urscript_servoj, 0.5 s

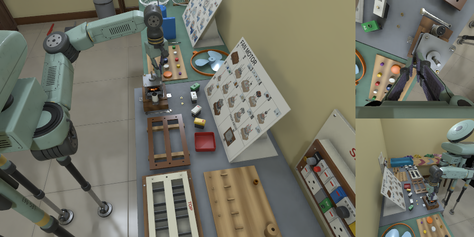R joints -95 107 79 93 72 100 66, 581 372 133, 0 0 -100, -92 -40 0, 7. Torso joints 554. Base. Camera 571 -477 770, 6 66 -75, 99 -14 -4
servoj([-1.6663, 1.8742, 1.3757, 1.6215, 1.2534, 1.7427, 1.1509])
rq_move(241)
set_torso([0.554])
set_base([0.000, 0.000, 0.0000])

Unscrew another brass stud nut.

servoj([-1.6675, 1.9470, 1.4513, 1.5937, 1.1854, 1.6741, 0.0774])
rq_move(245)
